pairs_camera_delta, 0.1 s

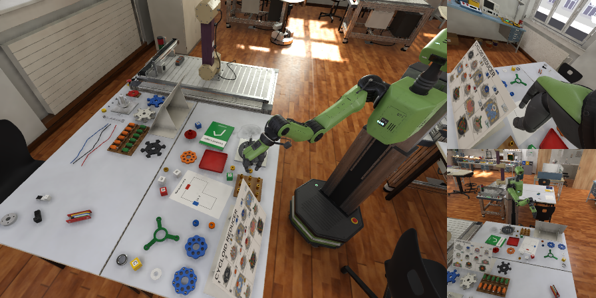R 125 88 944, 1 77 64, -95 20 -22, 12, tips 15 27 124, 15 66 126, 6 43 74, -10 40 66. Base. Camera 1789, 3 -67 -74

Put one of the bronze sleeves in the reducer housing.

position x=-13 y=+22 z=+50 rotation rx=-1.2 ry=+2.8 rz=+2.8 grip=+1 thumb thumb_x=+0 thumb_y=+0 thumb_z=+0 index index_x=+0 index_y=+1 index_z=+0 middle middle_x=+0 middle_y=+0 middle_z=+0 ring ring_x=+0 ring_y=+0 ring_z=+1 | base forward=+0 left=+0 turn_left=+0.0
